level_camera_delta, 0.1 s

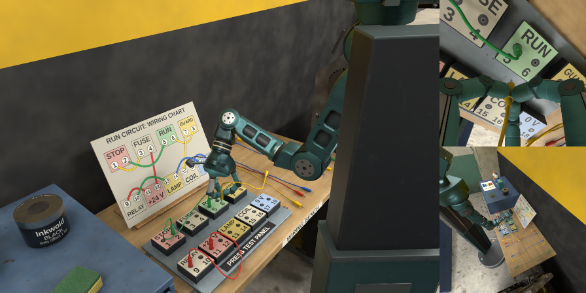R -23 662 877, -1 100 0, 54 0 84, 7, tips 0 -13 136, 7 4 133, -12 7 137. Base. Camera 757, -2 48 87, 100 4 0

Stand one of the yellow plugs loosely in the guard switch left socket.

R506480521500505500493t500506497i497498498m507495495 B500500500
